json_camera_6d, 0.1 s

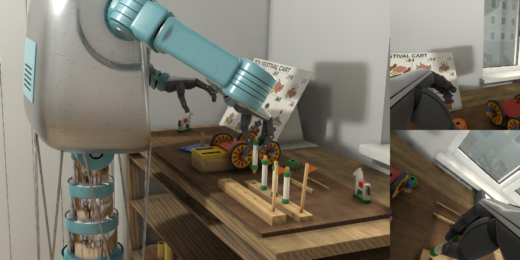R 164 41 1667, -1 97 23, 100 0 6, 4, tips 16 35 124, 21 53 125, 4 56 126. L 17 -90 2054, 51 77 -39, -86 41 -31, 89, tips 15 5 124, 21 -98 125, 4 -99 125. Base. Camera 1307, 2 -97 -23
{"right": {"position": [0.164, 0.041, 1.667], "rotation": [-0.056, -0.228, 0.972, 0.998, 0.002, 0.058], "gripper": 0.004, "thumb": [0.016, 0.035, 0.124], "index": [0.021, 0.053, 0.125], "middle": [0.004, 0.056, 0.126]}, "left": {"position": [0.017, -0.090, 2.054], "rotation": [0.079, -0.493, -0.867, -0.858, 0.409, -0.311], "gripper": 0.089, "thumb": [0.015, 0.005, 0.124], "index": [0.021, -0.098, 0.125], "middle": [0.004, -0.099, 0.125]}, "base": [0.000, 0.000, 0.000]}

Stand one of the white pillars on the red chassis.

{"right": {"position": [0.168, 0.005, 1.699], "rotation": [-0.082, -0.229, 0.970, 0.996, -0.005, 0.083], "gripper": 0.000, "thumb": [0.015, 0.042, 0.122], "index": [0.020, 0.050, 0.124], "middle": [0.004, 0.052, 0.123]}, "left": {"position": [0.017, -0.090, 2.054], "rotation": [0.080, -0.493, -0.867, -0.858, 0.409, -0.311], "gripper": 0.089, "thumb": [0.016, 0.005, 0.124], "index": [0.021, -0.099, 0.125], "middle": [0.004, -0.099, 0.126]}, "base": [0.000, 0.000, 0.000]}
